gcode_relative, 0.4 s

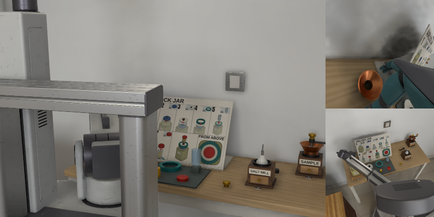R 763 252 84, 0 0 -100, 57 -82 0, 93, tips 15 -10 122, 24 103 119, 7 105 123, -8 32 78, -18 32 70. Base. Camera -942 -459 594, 94 28 -21, 29 -96 0

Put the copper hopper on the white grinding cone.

G91 G1 X7.9 Y-4.1 Z-15.6
